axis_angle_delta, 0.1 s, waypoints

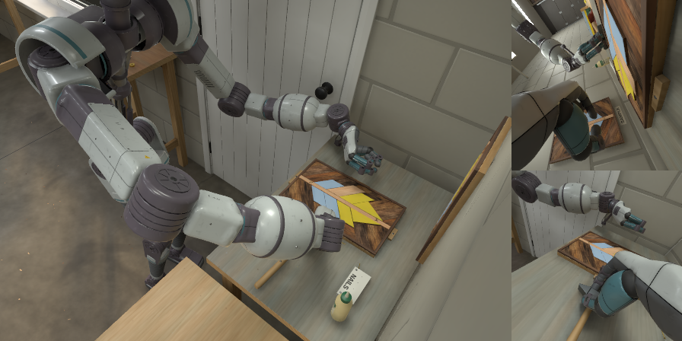R 680 -47 889, -23 4 -97, 11 99 1, 12, tips 40 40 152, 31 75 153, 9 71 153. L 812 234 992, 98 -18 -12, 16 98 -15, 6, tips 24 -39 133, 26 -77 135, 9 -54 92. Base. Camera 787 -750 1897, -27 63 -73, 90 43 3

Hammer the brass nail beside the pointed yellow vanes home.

right position: 0.0 0.0 -0.6; rotation: 0.36 0.71 -0.61 0.7; gripper: 0.1; thumb: -0.4 3.3 -1.3; index: -0.1 -1.6 -0.6; middle: -0.1 -1.1 -0.6
left position: 0.0 0.0 0.0; gripper: 0.7; thumb: 0.0 0.0 0.0; index: 0.0 0.0 0.0; middle: 0.0 0.0 -0.1
base: 0.0 0.0 0.0
